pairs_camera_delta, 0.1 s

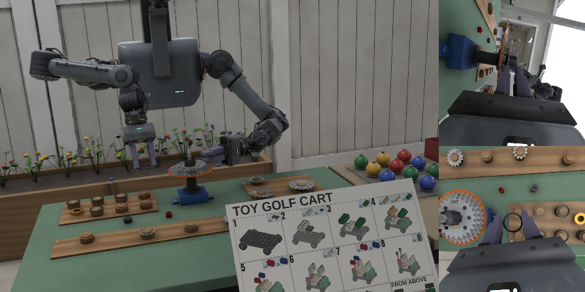R -230 55 1461, 23 96 -19, -93 16 -32, 42. L -41 35 1519, -80 22 -56, -7 -96 -27, 13. Base. Camera 581, -6 -96 -28

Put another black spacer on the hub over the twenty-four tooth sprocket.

R: position x=+33 y=-30 z=-5 rotation rx=-0.1 ry=-1.9 rz=-0.6 grip=-10 | L: position x=+26 y=-4 z=+9 rotation rx=-0.6 ry=+2.6 rz=-3.3 grip=+40
